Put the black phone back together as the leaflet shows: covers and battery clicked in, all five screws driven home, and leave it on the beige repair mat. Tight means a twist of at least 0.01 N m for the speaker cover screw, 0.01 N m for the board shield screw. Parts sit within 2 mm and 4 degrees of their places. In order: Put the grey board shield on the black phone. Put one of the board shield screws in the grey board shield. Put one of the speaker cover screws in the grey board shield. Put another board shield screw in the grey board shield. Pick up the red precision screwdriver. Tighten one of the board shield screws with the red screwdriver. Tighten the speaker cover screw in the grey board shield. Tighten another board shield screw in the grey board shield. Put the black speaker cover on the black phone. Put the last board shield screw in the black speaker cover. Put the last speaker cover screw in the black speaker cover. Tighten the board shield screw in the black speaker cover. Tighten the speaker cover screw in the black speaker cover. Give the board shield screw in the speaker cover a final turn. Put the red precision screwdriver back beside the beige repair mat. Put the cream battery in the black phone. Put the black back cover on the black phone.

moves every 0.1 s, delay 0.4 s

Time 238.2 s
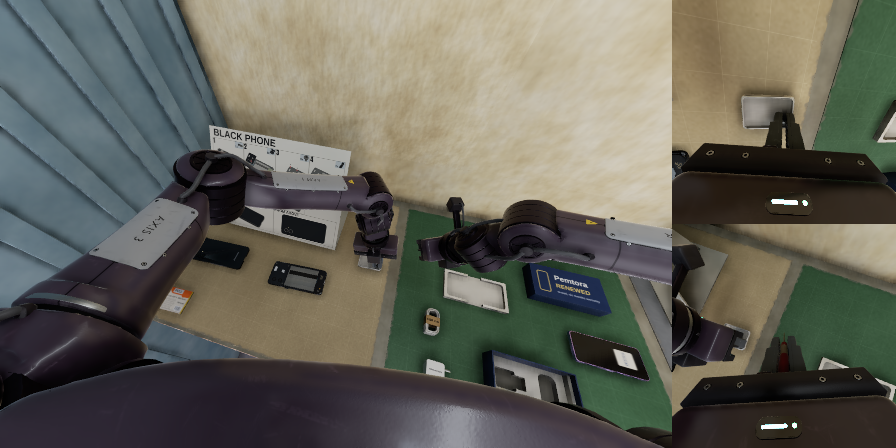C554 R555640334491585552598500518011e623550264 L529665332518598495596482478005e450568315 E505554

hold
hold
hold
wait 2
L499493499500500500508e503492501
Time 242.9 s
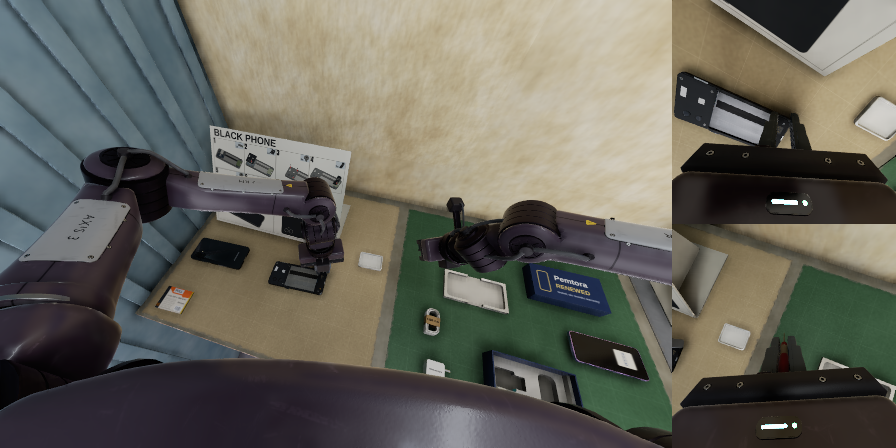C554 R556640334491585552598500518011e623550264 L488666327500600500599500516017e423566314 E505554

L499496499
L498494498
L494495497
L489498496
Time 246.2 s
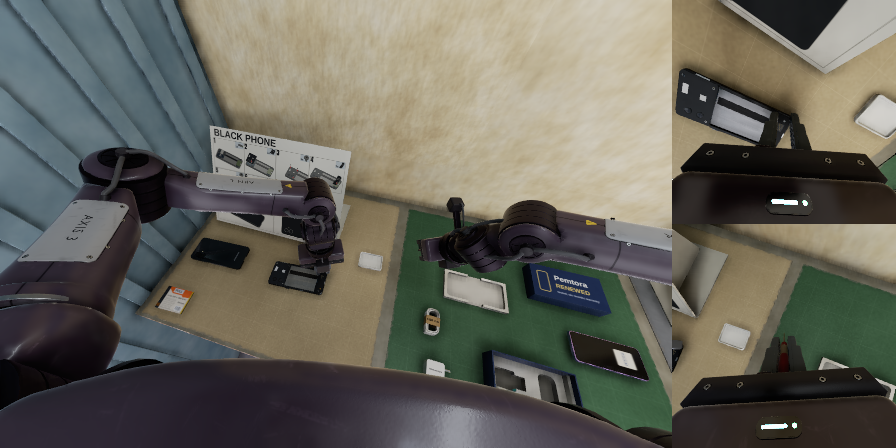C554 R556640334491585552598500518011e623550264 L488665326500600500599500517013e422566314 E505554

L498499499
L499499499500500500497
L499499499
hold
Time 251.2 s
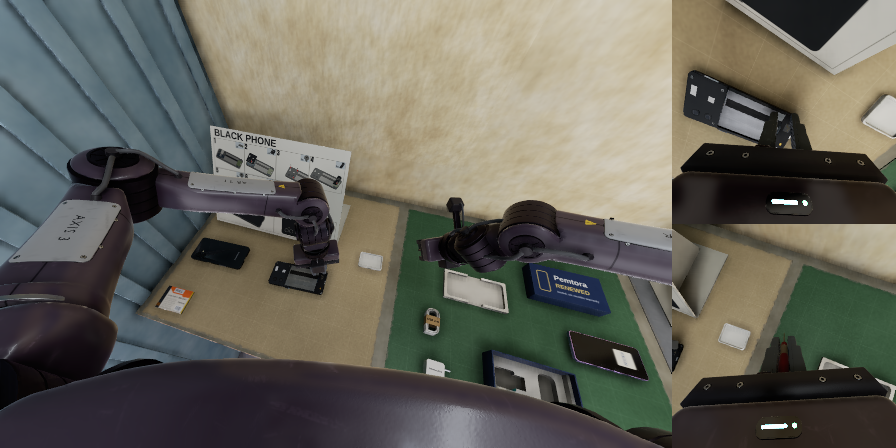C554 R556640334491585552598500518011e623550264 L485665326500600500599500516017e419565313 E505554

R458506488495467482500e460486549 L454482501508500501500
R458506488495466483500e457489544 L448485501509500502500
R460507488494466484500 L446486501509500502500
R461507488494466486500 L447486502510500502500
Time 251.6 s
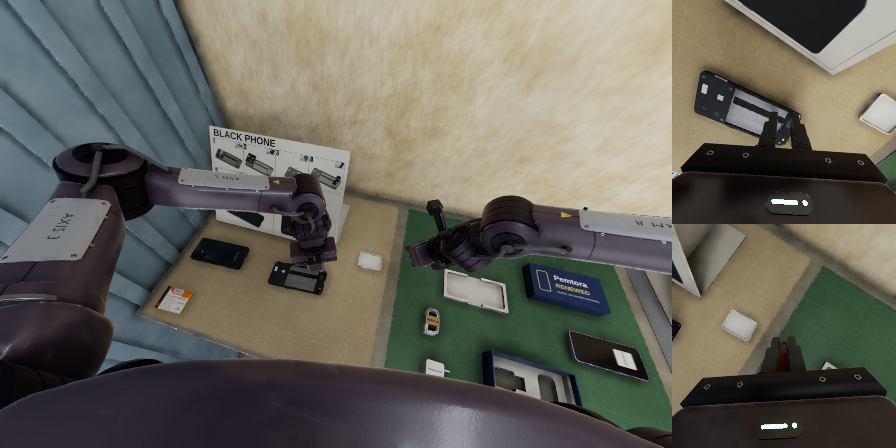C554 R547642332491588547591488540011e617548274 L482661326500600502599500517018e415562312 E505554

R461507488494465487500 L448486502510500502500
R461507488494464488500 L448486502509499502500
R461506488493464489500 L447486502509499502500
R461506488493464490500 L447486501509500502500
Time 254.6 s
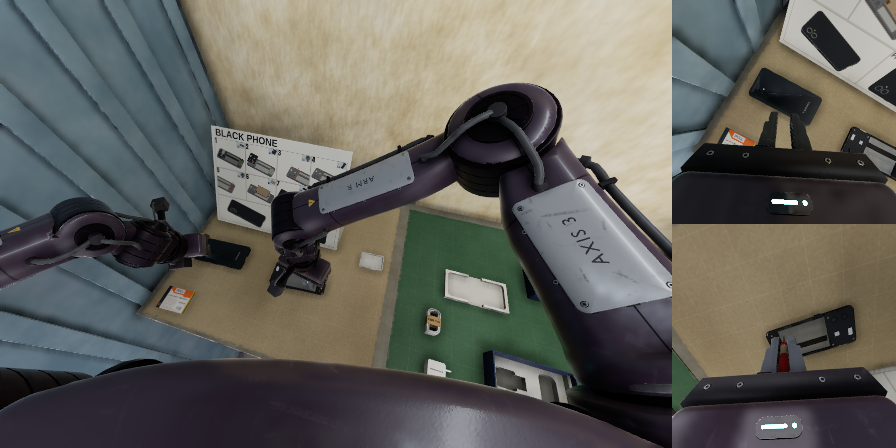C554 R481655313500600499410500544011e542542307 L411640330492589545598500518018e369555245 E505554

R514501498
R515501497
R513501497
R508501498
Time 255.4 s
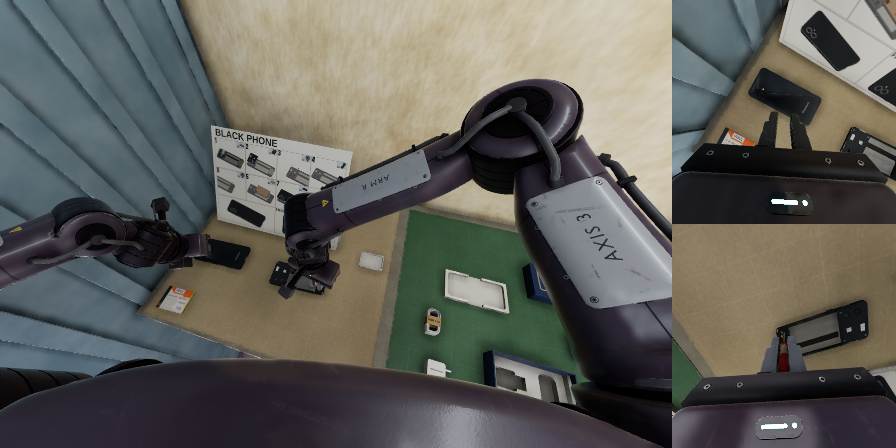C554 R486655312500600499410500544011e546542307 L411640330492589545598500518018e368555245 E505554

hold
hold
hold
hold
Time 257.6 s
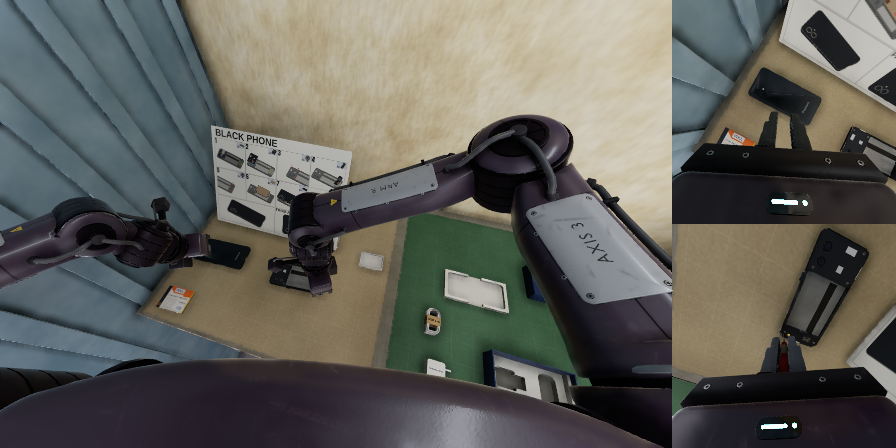C554 R487657312500600500475500597011e552552309 L411641330492589545598500518018e368555246 E505554

R501504498500554500500e499506499
R501504498500554500500e497503500 Le500502500
R501504498499554500500e496503500
R501504499499554500500e496502500
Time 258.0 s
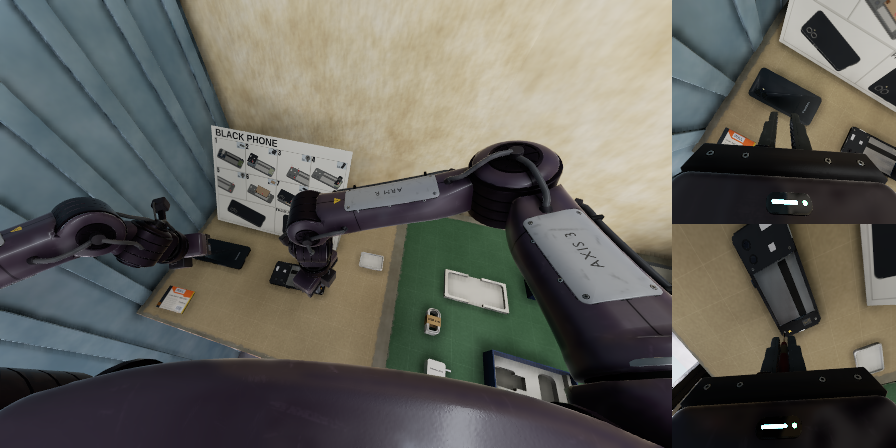C554 R487657312500600500554500584011e555560309 L411641330492589545598500518018e369555245 E505554

R501504499499554499500e497504499
R501504498500554499500e494501500
R501504498500554500500e497502500
R501504499499554500500e497501500
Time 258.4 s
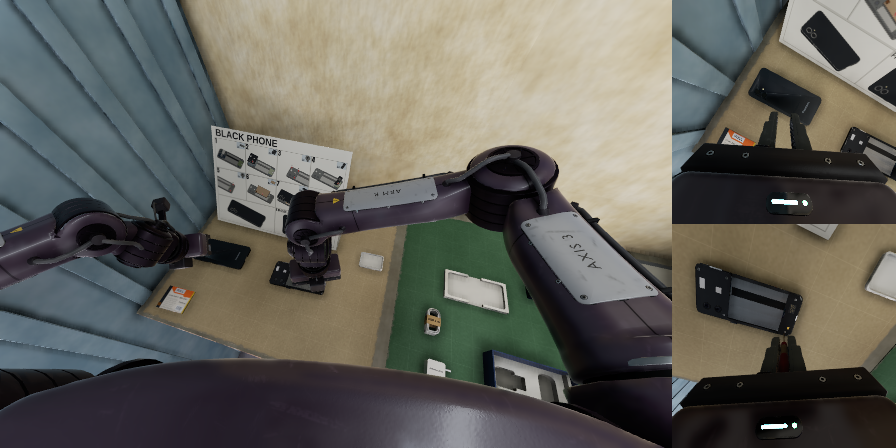C554 R486657312500600500600500507011e555561309 L411641330492589545598500518018e369556245 E505554

R501504499499554500500e499505499
R501504499500555500500e498503500
R502504499500555500500e499501500
R502504498499554500500e498503500
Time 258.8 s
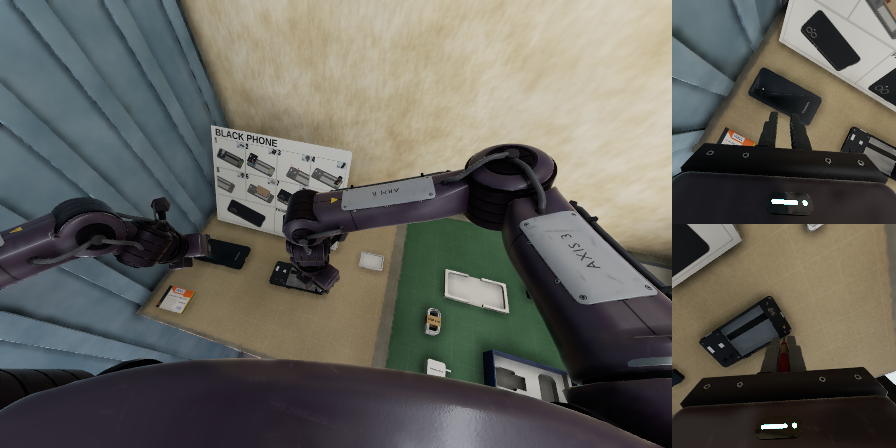C554 R486657312500600501579500439011e554561309 L411641330492589545598500518018e369556245 E505554

R502504498499554500500e498502500
R502504498500554500500e501506499
R502504498500554500500e502511499
R502504498499551500500e503514498
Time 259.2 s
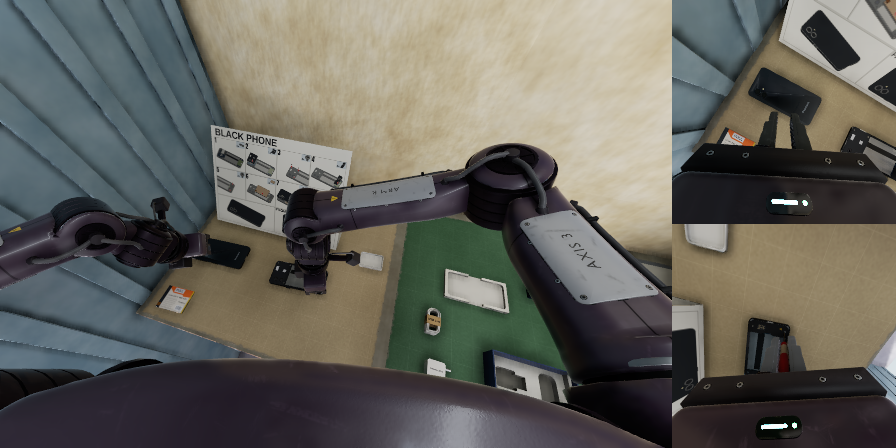C554 R486657313500600500498500400011e554560309 L411640330492589545598500518018e368556245 E505554

R501504498499532501500
hold
R501504498500502500500
hold
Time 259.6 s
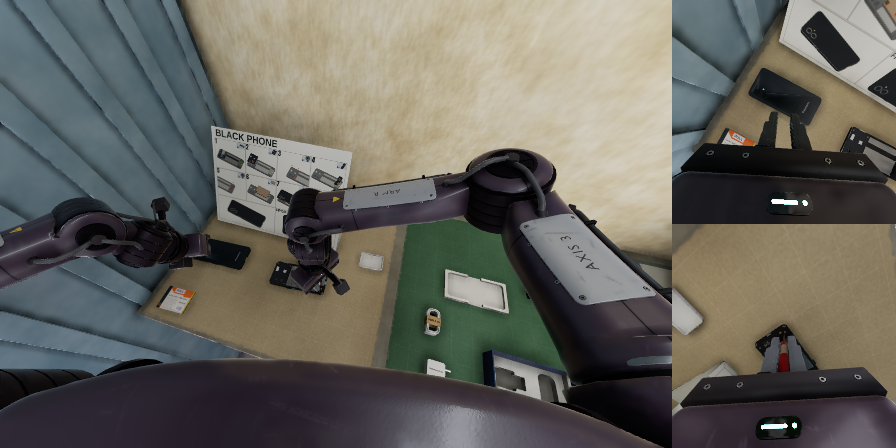C554 R487657313501600500433501426011e555562308 L411641330492589545598500518018e369556245 E505554

hold
R501500498
R501497498500496501500e496488502
R500496499500477501500e493479503
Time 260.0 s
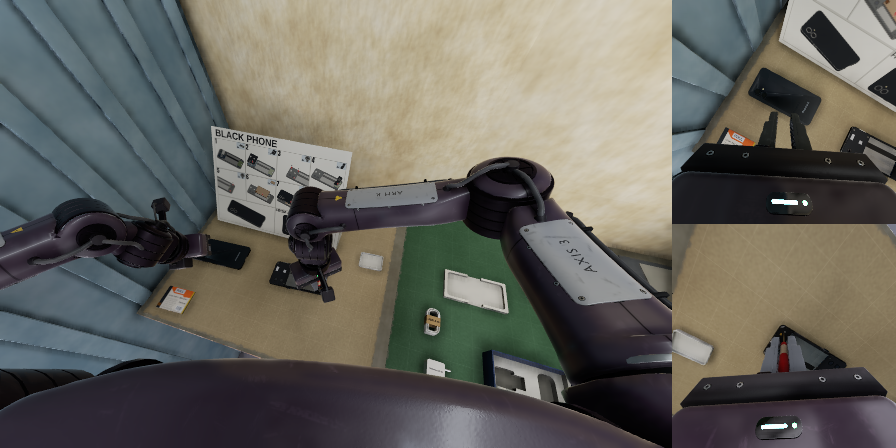C554 R487657313500600500410500457011e556565308 L411641330492589545598500518018e368556245 E505554

R500497499500457500500e491482502
R500498499500448500500 Le500498502
R499499499500447500500
R500500499500447500500
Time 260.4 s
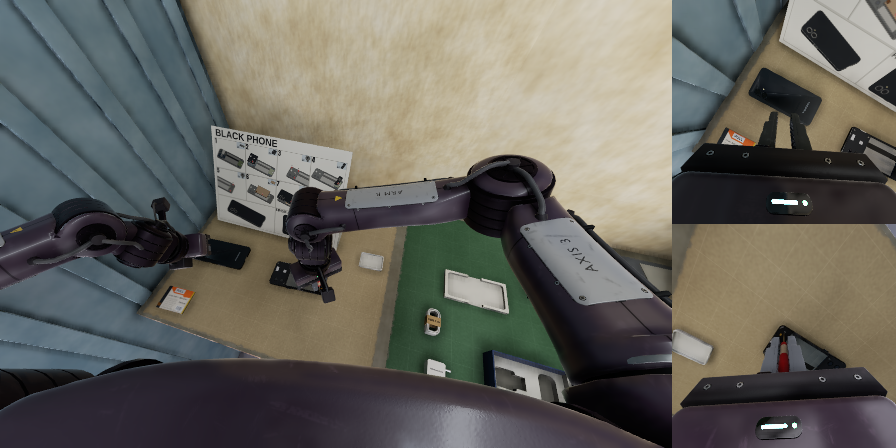C554 R487657313500600500410500456011e556562308 L411641330492589544598500518018e369556245 E505554

R500500498500447500500
R500499498500447501500
R500499498500447501500
R501499497500446500500
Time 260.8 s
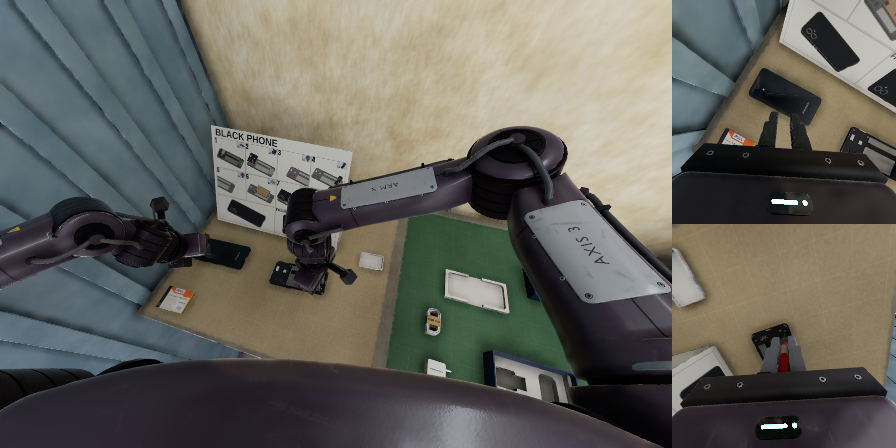C554 R487656313500600500455500411011e552554309 L411640330492589545598500518018e369556245 E505554

R501499497500446500500
R501499498500447500500e487481496
R501499499500447501500
R501499498500447501500e495493498
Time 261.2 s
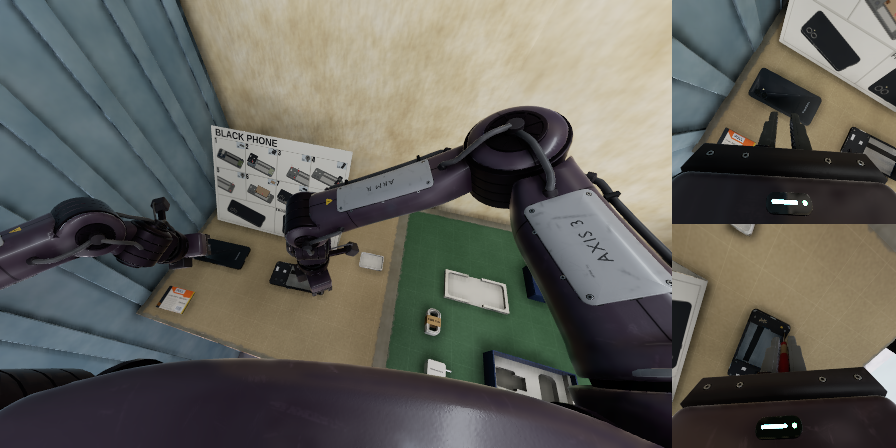C554 R486656312500600500544500410011e549548308 L411640330492589545598500518018e369556245 E505554

R502500498500447500500e499500500
R503500499500447500500e501503501
R502499499500446501500e500500500
R502499498500446501500e501500500
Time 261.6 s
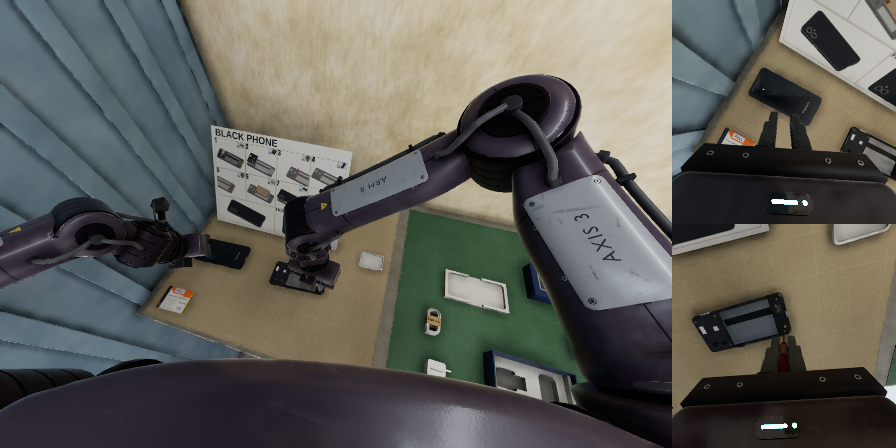C554 R486656312500600500596500472011e545540307 L411640330492589545598500518018e369556245 E505554

R502500498500446500500e499501500
R502500499500447500500e499500500
R502499500500447500500e500499500
R502499500500447501500e500500500
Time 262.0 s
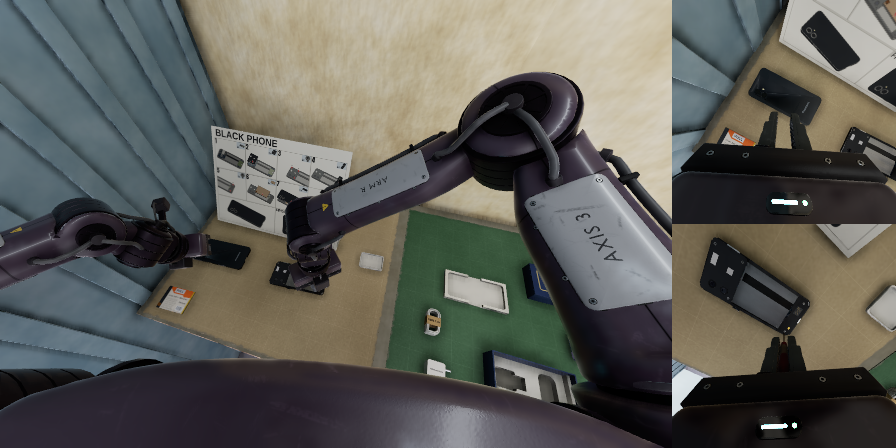C554 R487656312500600500591500543011e545540307 L411641330492589545598500518018e369556245 E505554

R501499500500446501500e500500500
R501499500500446500500e499501500
R501499500500447500500e499500500
R501499500500447500500e499501500
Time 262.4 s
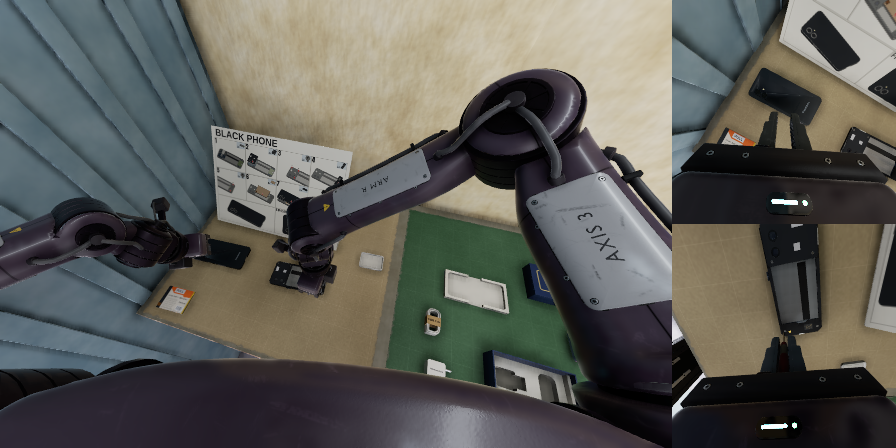C554 R487656312500600500520500598011e545539307 L411641330492589545598500518018e369556245 E505554

R501500500500450500500
R501500500500469500500
R501500499500490500500
hold
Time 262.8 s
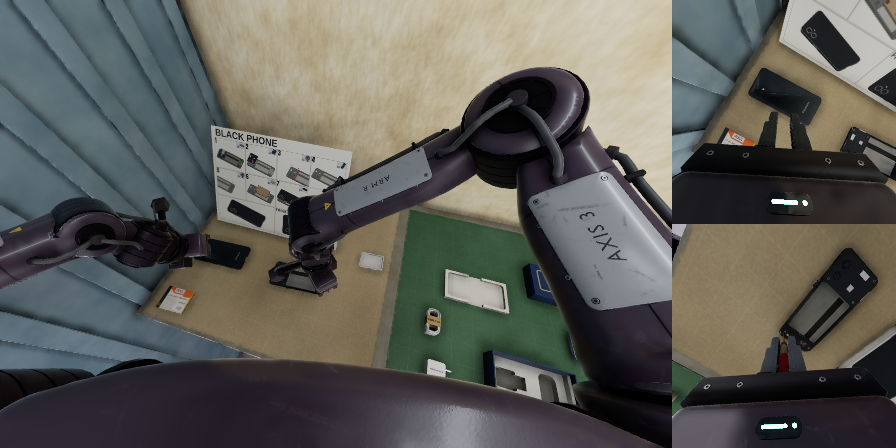C554 R487656312500600499441500581011e545539307 L411640330492589545598500518018e369556245 E505554

hold
hold
hold
hold
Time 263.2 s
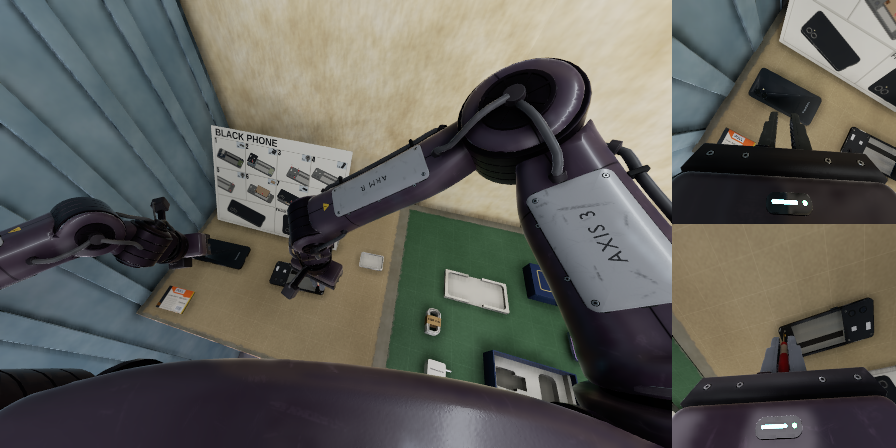C554 R487656312500600499411501545011e544537306 L411640330492589545598500518018e369556245 E505554

hold
R500503499500499501500
R501506499500503501500
R501504499500523500500
R502504499500543500500
R502504498500552500500
R502504498500554500500
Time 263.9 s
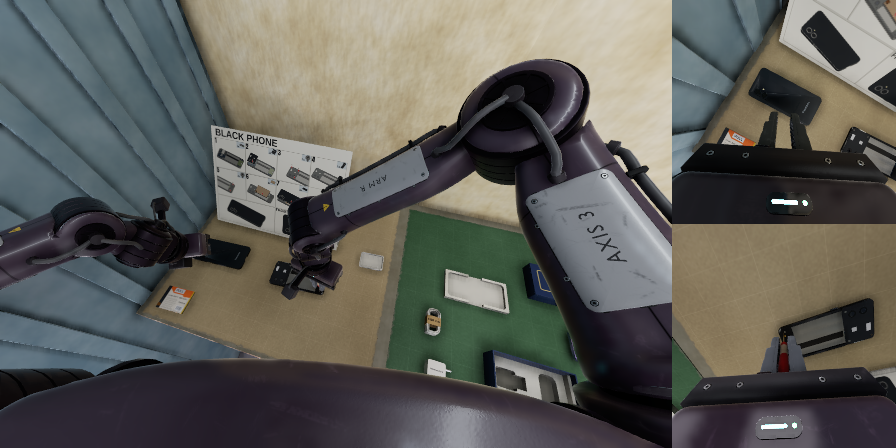C554 R487657312500600499410500544011e544538306 L411640330492589545598500518018e369556245 E505554

R502504498500555499500
R502504498500555499500
R502504498500554500500
R502504498500554500500
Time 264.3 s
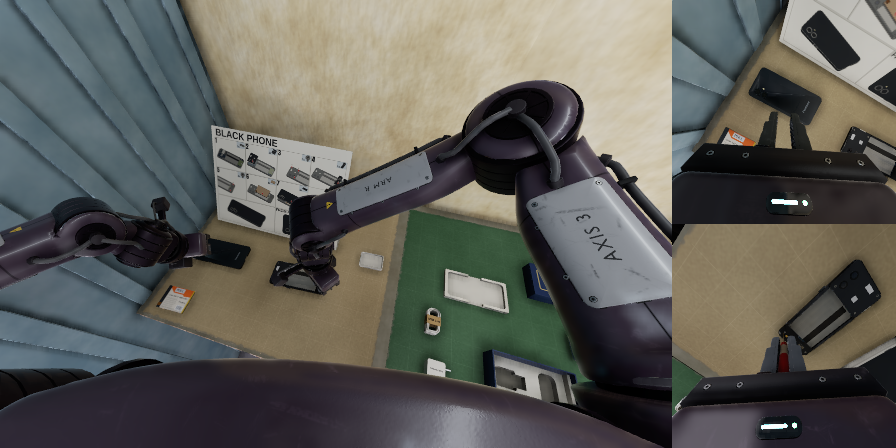C554 R487657313500600499446500584011e548543308 L411640330492589545598500518018e369556245 E505554

R502504498500555500500
R501504498500555499500
R501504498500554499500
R501504498500554500500e500512499
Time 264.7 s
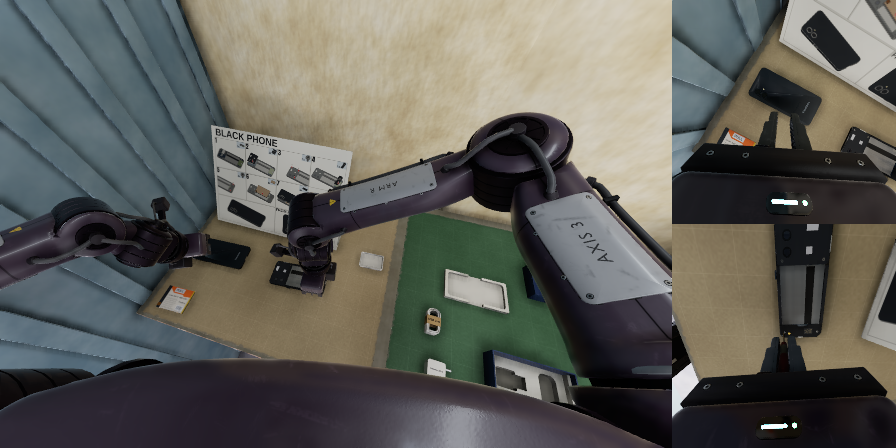C554 R487657312500600500516500599011e552552309 L411640330492589545598500518018e369556245 E505554

R501504498500554500500e500507499
R501504498499554500500e496503500
R501504498499554500500e496502500
R501504498500554500500e497500500
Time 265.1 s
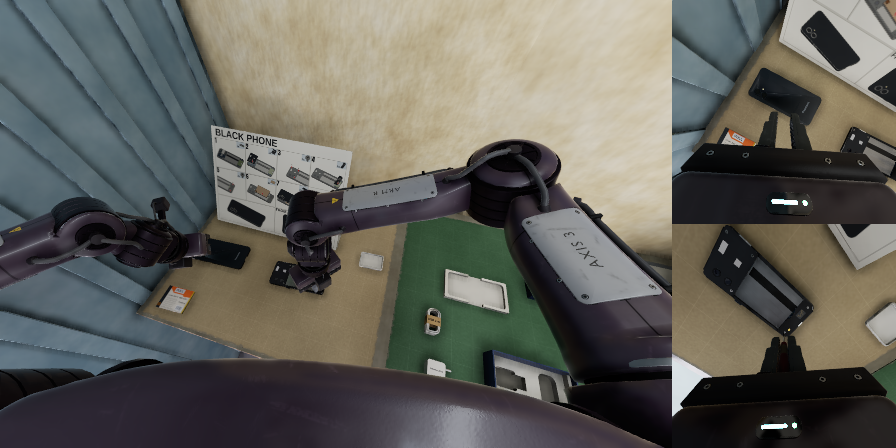C554 R486657312500600500589500546011e554560309 L411640330492589545598500518018e369556245 E505554

R501504498500555500500e498506499
R501504498499554500500e498503500
R501504499499554500500e497501500
R501504499499554500500e497502500
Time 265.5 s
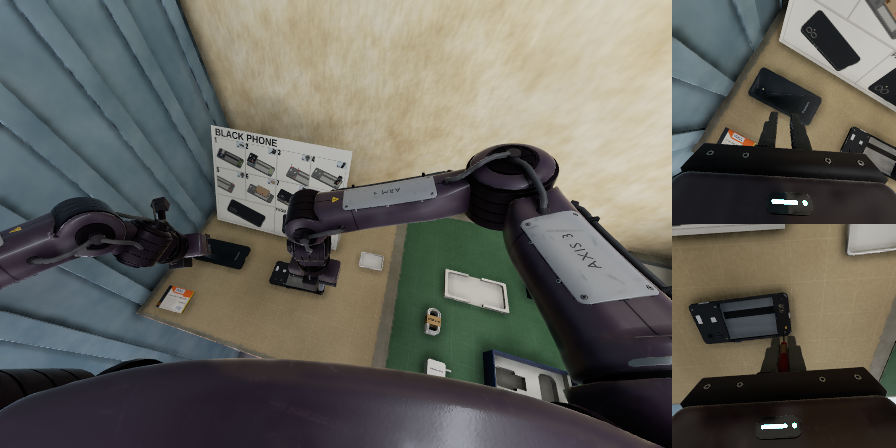C554 R486657312500600500594500466011e554560309 L411640330492589545598500518018e368556245 E505554

R501504499500555500500e501506499
R501504499500555500500e501506499
R502504499500554501500e500503500
R502504499500554501500e501503500
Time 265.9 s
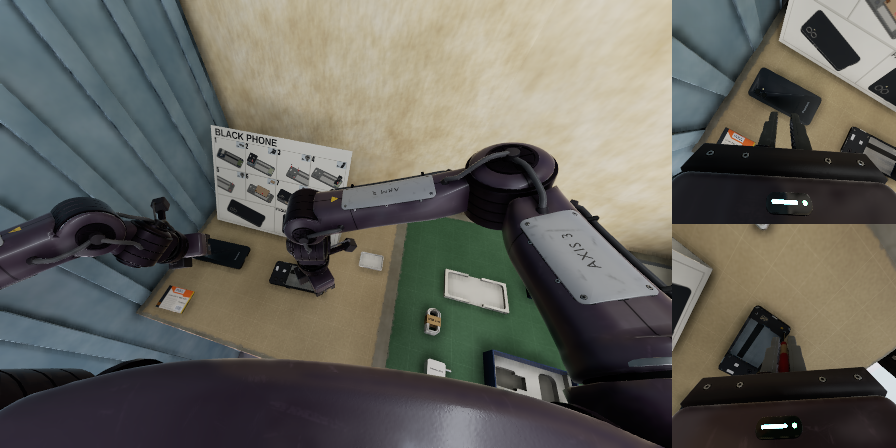C554 R486657313500600500539500408011e554560309 L411640330492589545598500518018e368556245 E505554

R502504499500554500500e502508499
R502504499500551500500e503514498
R501504499500532500500e502512498
R501504499e501506499
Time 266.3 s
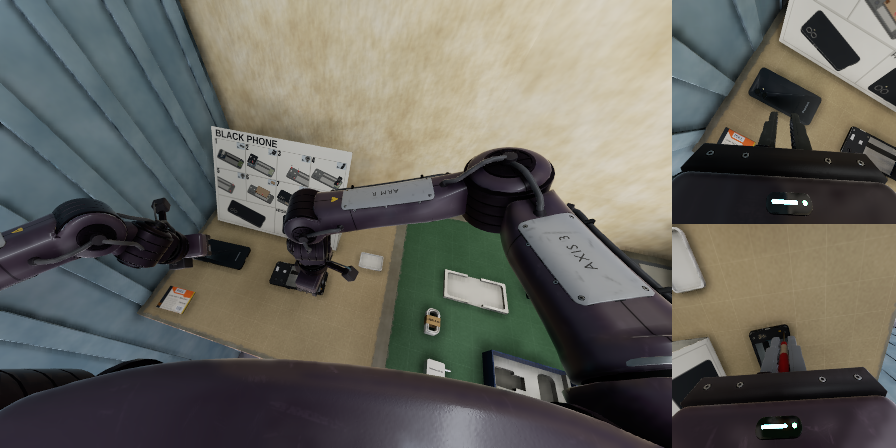C554 R486657313500600500458500409011e554561309 L411641330492589545598500518018e368556245 E505554

Re499502500
hold
hold
R501500499
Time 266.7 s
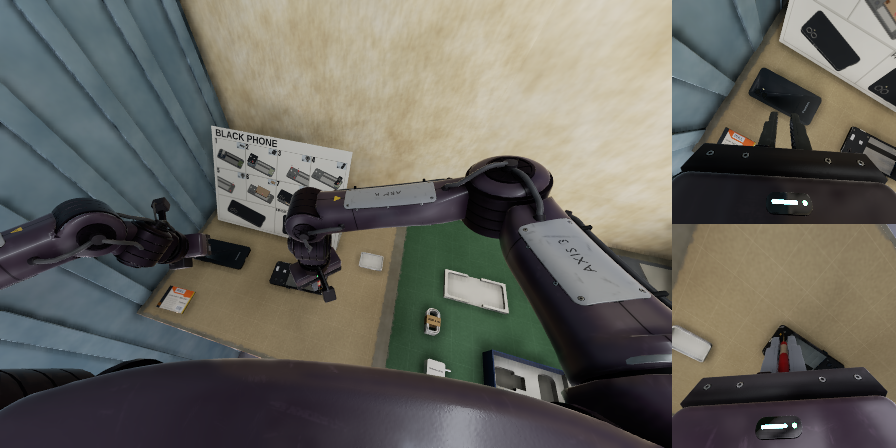C554 R487657313501600500411501455011e555565308 L411641330492589545598500518018e368556245 E505554

R501497499500497501500e500490501
R501496499500478501500e496480502
R500497499500457500500e491480502
R500499498500448500500
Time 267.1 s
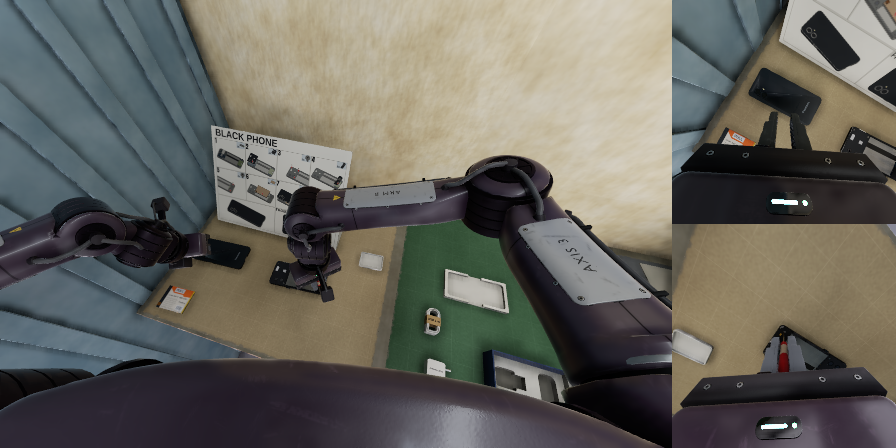C554 R487657313501600500410501456011e555564308 L411640330492589545598500518018e368556245 E505554

R500499498500446500500e490482501
R500499499500447500500
R500500498500447501500
R501500498500447501500
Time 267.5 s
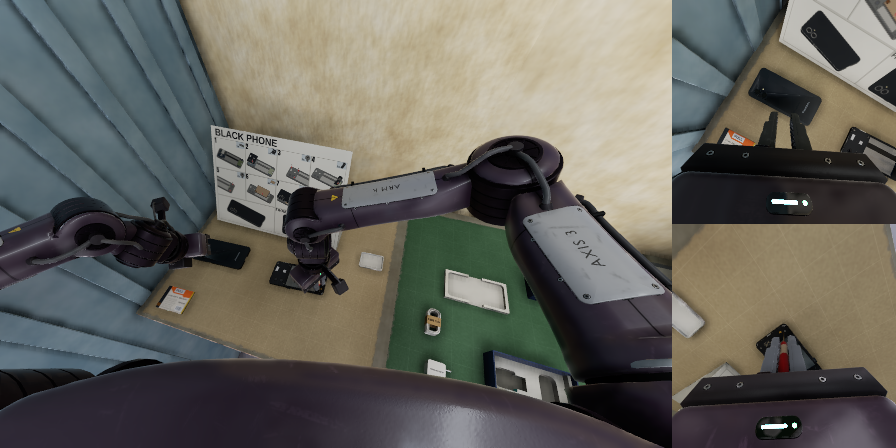C554 R486656313500600500438500422011e554557309 L411640330492589545598500518018e369555245 E505554

R501499498500447500500
R501499497500446500500
R501499498500446500500
R501499498500447501500
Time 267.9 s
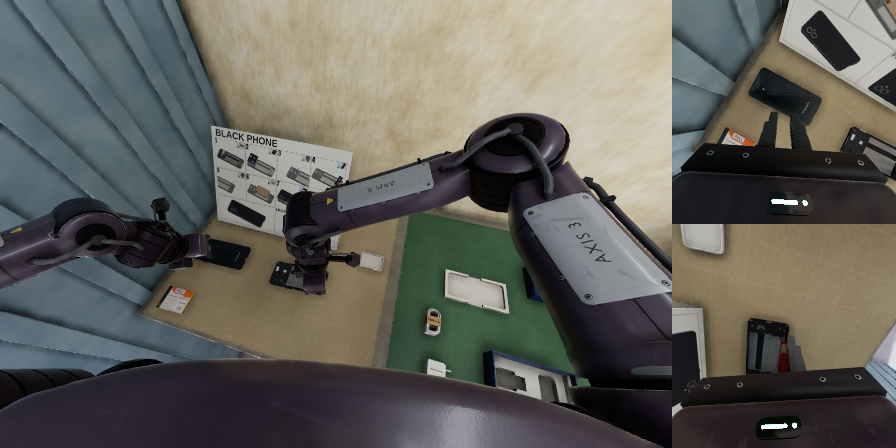C554 R486656312500600499515499401011e551551309 L411641330492589544598500518018e369556245 E505554

R501499498500447501500
R502499498501447500500e494492498
R502499498500446500500e497497499
R502500498500447500500e500500500
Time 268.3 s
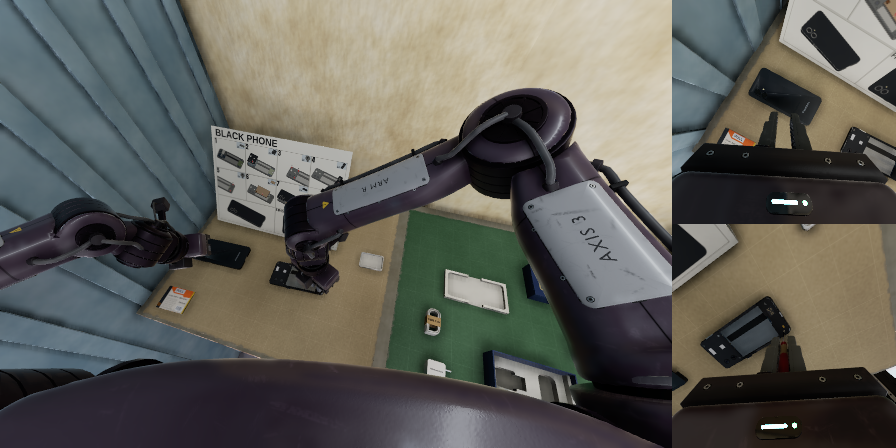C554 R486656312501600499577499436011e547544308 L411641330492589545598500518018e369556245 E505554

R502500499500447501500e503503501
R502499499500446501500e500500500
R502499499500447500500e497498499
R502499499500447500500e499502500
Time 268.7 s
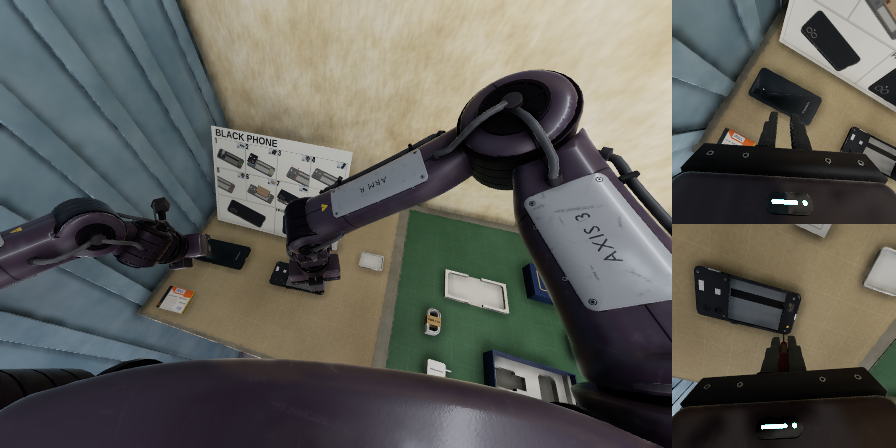C554 R487656312501600500597499524011e544539307 L411641330492589545598500518018e369556245 E505554

R502499500500446500500e500500500
R502500500500446500500e499500500
R502500500500447500500e499501500
R501499500500447501500e502503501
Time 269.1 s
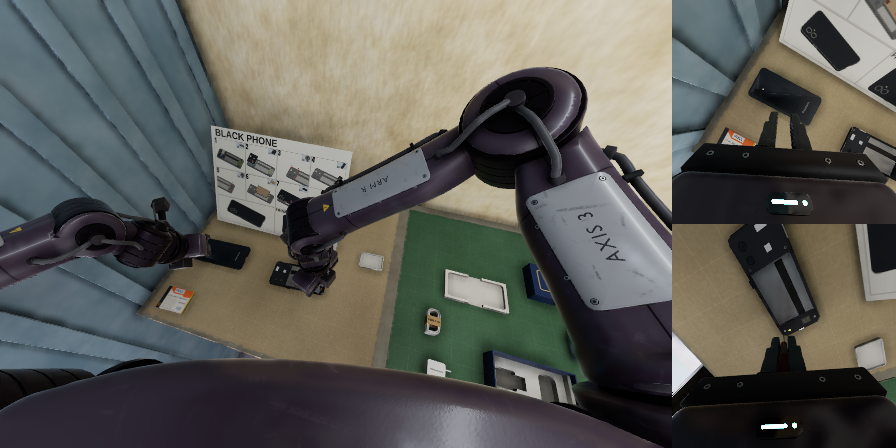C554 R487656311500600500549500587011e545539307 L411640330492589545598500518018e369556245 E505554

R501499500500447501500e499501500
R501499500500446500500e498501500
R500499500500450500500
R500500500500470500500
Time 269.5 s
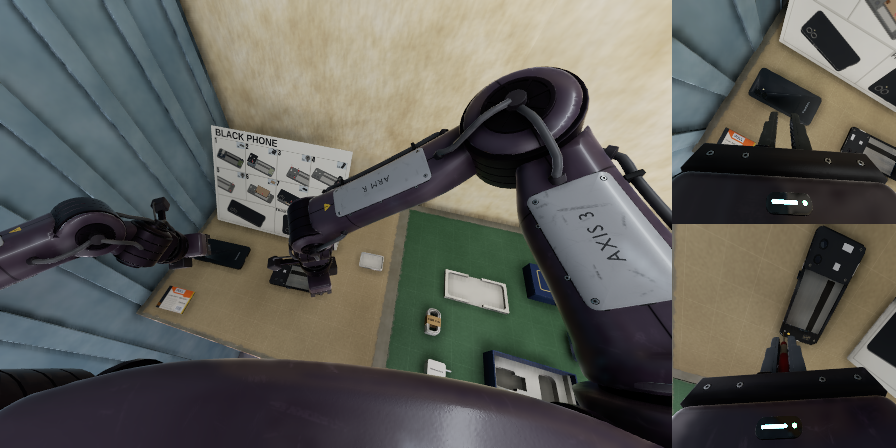C554 R487656312500600500469500595011e545539307 L411640330492589545598500518018e369556245 E505554

R501501499500490500500
R501500499500498500500
R501500499
hold
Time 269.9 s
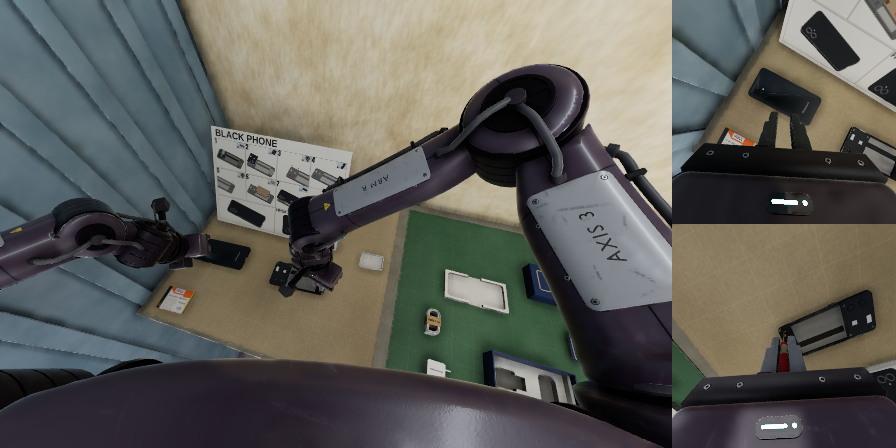C554 R487656312500600499415500553011e545538306 L411641330492589545598500518018e369556245 E505554

hold
hold
hold
R501500499
R501502499
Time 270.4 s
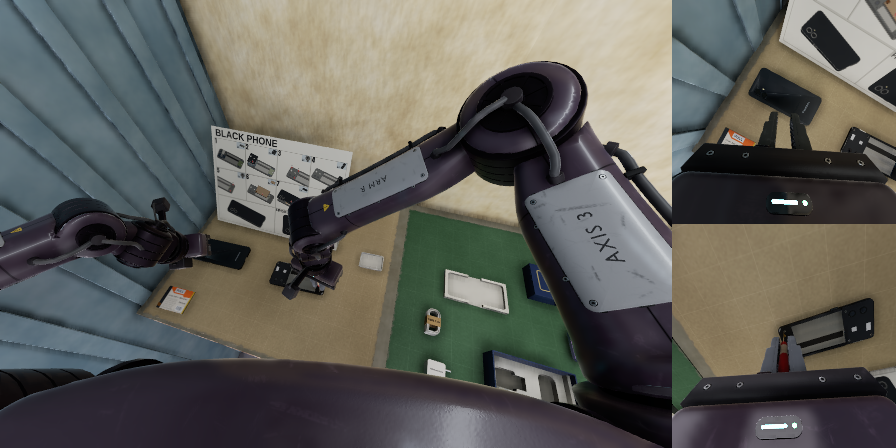C554 R487657313500600500410500544011e544538306 L411641330492589545598500518018e369556245 E505554

R501504499500504500500
R501504499500523500500
R502504498500543500500
R502504498500552500500
R502504498500554500500
R502504498501554500500
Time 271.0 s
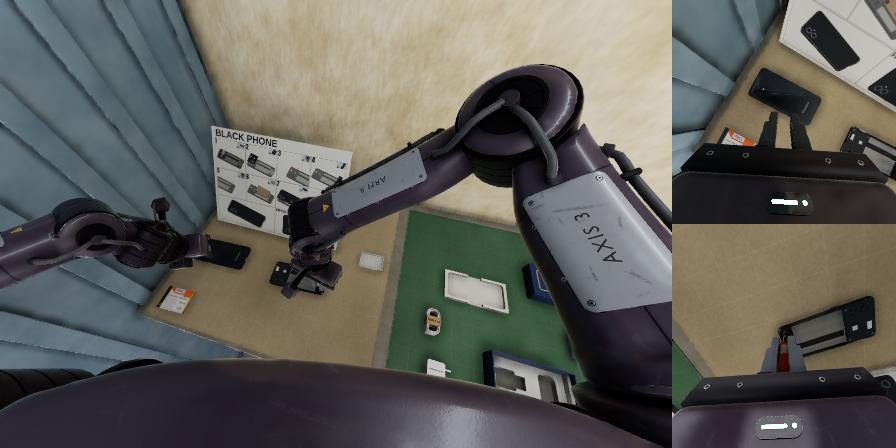C554 R487657313500600499411501547011e543538306 L411641330492589545598500518018e369556245 E505554

R502504498501554500500
R502504498500554500500
R502504498500555500500
R502504498500555500500
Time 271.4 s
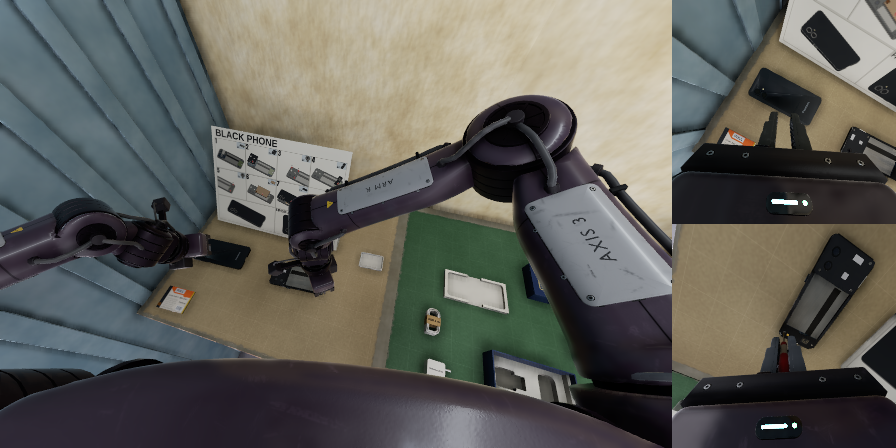C554 R487657312500600500475501597011e548546308 L411641330492589545598500518018e369556245 E505554

R501504498500554500500
R501504498500554500500
R501504499500555499500e499513499
R501504499499555499500e497506499
